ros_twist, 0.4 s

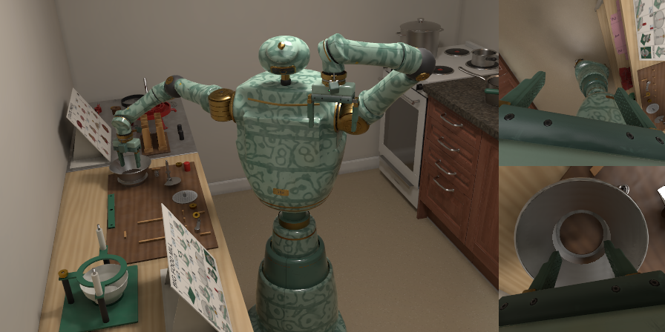R -30 -757 93, 0 0 -100, -6 100 0, 68. L 356 233 545, 7 0 -100, 0 -100 0, 110. Base. Camera 1726 546 1168, -81 -34 -47, -36 93 -6

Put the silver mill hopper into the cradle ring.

right_twist: {linear: {x: 0.000, y: 0.000, z: -0.107}, angular: {x: 0.00, y: 0.00, z: 0.00}}
right_gripper: {position: 0.068}
left_twist: {linear: {x: 0.000, y: 0.000, z: 0.000}, angular: {x: 0.00, y: 0.00, z: 0.00}}
left_gripper: {position: 0.110}
cmd_vel: {linear: {x: 0.000, y: 0.000}, angular: {z: 0.000}}
